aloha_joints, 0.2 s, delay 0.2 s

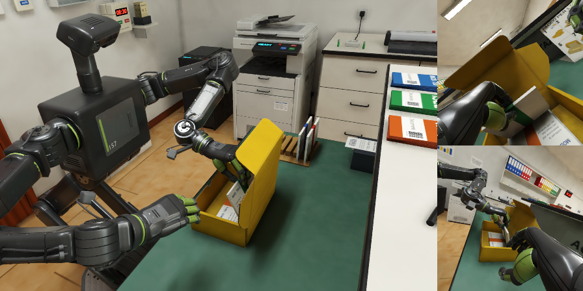R joints 88 70 -82 91 147 -63 -49, 461 -235 957, -11 51 -85, 44 79 42, 47, tips 15 16 124, 21 78 126, 4 78 125, -13 78 122, -27 81 109. L joints 109 19 -115 120 22 -82 114, 522 -2 916, 57 -7 -82, -81 9 -58, 3, tips 15 -40 123, 20 -58 125, 4 -57 124, -13 -56 121, -27 -56 109. Torso joints 290. Base. Camera 798 -637 1460, -40 75 -52, 89 44 -5
[1.898, 0.330, -2.015, 2.096, 0.390, -1.425, 1.990, 0.03, 0.015, -0.040, 0.123, 0.020, -0.058, 0.125, 0.004, -0.057, 0.124, -0.013, -0.056, 0.121, -0.027, -0.056, 0.109, 1.537, 1.215, -1.439, 1.593, 2.573, -1.104, -0.849, 0.49, 0.015, 0.016, 0.124, 0.021, 0.078, 0.126, 0.004, 0.078, 0.125, -0.013, 0.078, 0.122, -0.027, 0.081, 0.109, 0.290, 0.000, 0.000, 0.000]

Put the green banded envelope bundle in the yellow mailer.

[1.896, 0.318, -2.012, 2.102, 0.477, -1.407, 1.978, 0.06, 0.015, -0.040, 0.123, 0.019, -0.060, 0.125, 0.004, -0.058, 0.125, -0.013, -0.057, 0.122, -0.027, -0.057, 0.109, 1.536, 1.214, -1.439, 1.592, 2.573, -1.104, -0.850, 0.50, 0.015, 0.016, 0.124, 0.021, 0.078, 0.126, 0.004, 0.078, 0.125, -0.013, 0.079, 0.122, -0.027, 0.081, 0.109, 0.290, 0.000, 0.000, 0.000]
